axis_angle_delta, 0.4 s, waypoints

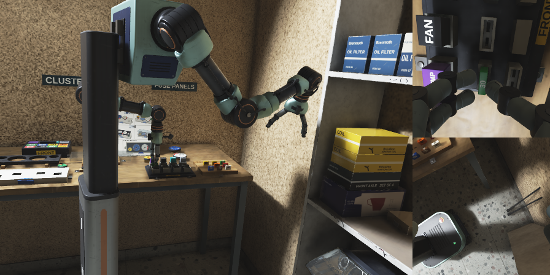R 608 -131 318, 9 42 -90, 85 -50 -15, 126, tips 0 -75 146, 12 74 147, -12 74 147. L 214 327 73, 1 7 -100, -15 -99 -8, 9, tips 0 13 144, 12 -13 146, -12 -14 146. Base. Camera -286 -1057 561, 48 85 -24, 88 -47 7

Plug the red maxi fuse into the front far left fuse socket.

right position: 0.0 0.0 0.0; rotation: 0.39 -0.92 0.01 0.1
left position: 14.8 -2.9 1.8; rotation: -0.93 0.27 -0.25 1.7; gripper: 1.7; thumb: 0.0 0.5 0.2; index: 0.0 -0.4 0.1; middle: 0.0 -0.3 0.1
base: 0.0 0.0 0.0
